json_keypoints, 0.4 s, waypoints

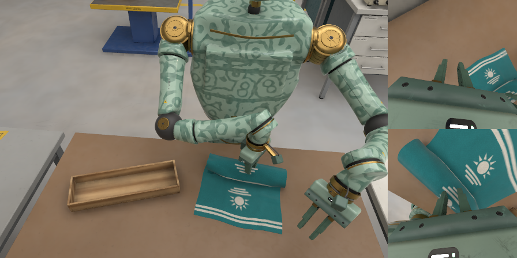R 351 50 873, -2 1 -100, 83 -56 -2, 24. L 594 178 960, 37 -39 -85, -71 -70 1, 25. Base. Camera 935 -71 1627, -70 -9 -71, -13 99 0
{"right": {"points": [353.3, 49.0, 992.8, 332.7, 62.3, 873.2, 369.6, 37.6, 872.3]}, "left": {"points": [549.7, 223.7, 1061.3, 578.1, 161.6, 960.1, 610.4, 193.5, 959.7]}, "base": [0.0, 0.0, 0.000]}

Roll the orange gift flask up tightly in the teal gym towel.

{"right": {"points": [383.1, 45.0, 990.9, 363.0, 58.3, 871.3, 399.9, 33.6, 870.6]}, "left": {"points": [550.7, 223.1, 1061.3, 579.0, 160.9, 960.1, 611.3, 192.9, 959.7]}, "base": [-0.4, 0.8, 0.000]}
